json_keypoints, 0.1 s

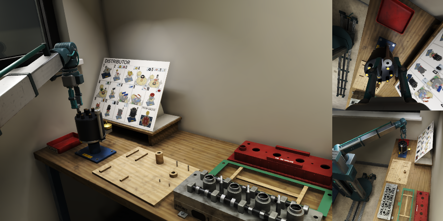R 452 -703 227, 0 0 -100, 45 -89 0, 30. Base. Camera -609 -66 587, 62 -71 -34, -77 -63 -8
{"arm": {"points": [452.5, -702.6, 346.9, 441.0, -680.4, 226.8, 463.6, -725.4, 226.9]}, "base": [0.0, 0.0, 0.000]}

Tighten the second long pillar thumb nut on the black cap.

{"arm": {"points": [452.2, -702.5, 346.7, 429.1, -693.2, 226.6, 475.5, -712.7, 226.7]}}
